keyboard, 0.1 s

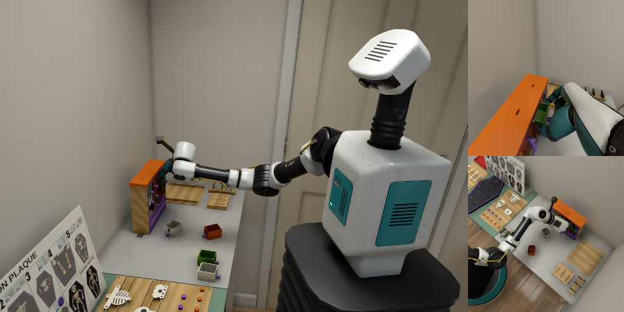R -259 630 1254, -55 83 7, 13 0 99, 25, tips 16 19 124, 15 74 126, 6 45 62, -10 43 56, -22 41 51. Base. Camera 831, 2 39 92, 100 -5 0

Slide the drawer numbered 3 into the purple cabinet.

> z4 thumb 0 -3 0 index 1 3 0
